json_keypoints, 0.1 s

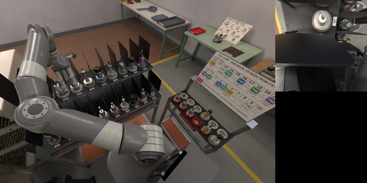R 691 116 1319, 0 0 -100, -98 18 0, 64, tips 0 -45 176, 30 124 157, 0 42 179, -30 124 158. Base. Head -40 52. Camera -2 108 1843, 47 -40 -79, -64 -77 0
{"arm": {"points": [690.5, 115.7, 1439.2, 731.9, 107.9, 1319.3, 649.2, 123.4, 1319.2], "thumb": [0.0, -45.0, 175.9], "index": [30.3, 124.4, 157.1], "middle": [0.0, 42.4, 178.5], "ring": [-30.3, 123.5, 158.1]}, "base": [0.0, 0.0, 0.000], "head": [-0.699, 0.908]}

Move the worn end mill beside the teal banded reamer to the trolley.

{"arm": {"points": [690.6, 116.0, 1448.1, 732.0, 108.2, 1328.1, 649.4, 123.6, 1328.0], "index": [30.3, 124.0, 157.1], "middle": [0.0, 43.0, 178.6], "ring": [-30.3, 125.0, 156.5]}}
